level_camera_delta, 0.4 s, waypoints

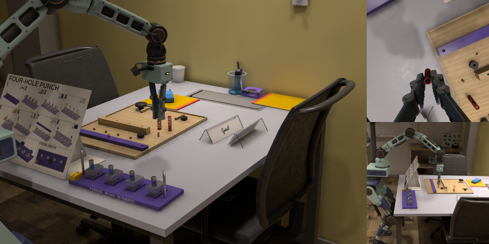R -99 612 1780, 0 100 1, -73 0 68, 15. Base. Camera 762, -1 34 94, 100 2 0

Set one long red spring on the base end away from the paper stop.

R512483354499500500494 B500500500
